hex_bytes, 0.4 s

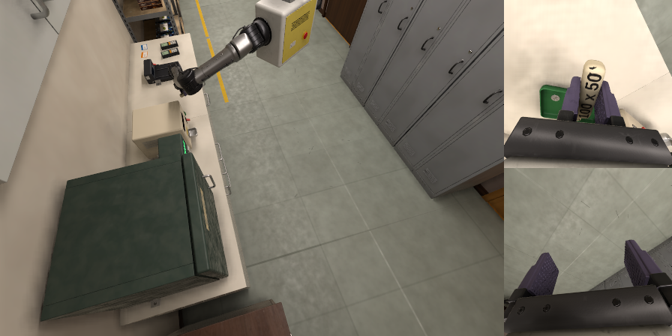R 122 928 1895, 0 100 -1, 44 1 90, 94. L -505 991 1175, 2 100 -1, 78 -2 -62, 23. Base. Camera 1161, -3 87 49, 100 4 0

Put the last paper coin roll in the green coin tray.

8008008008008008000003D165276B7F57F3883FF6800800800
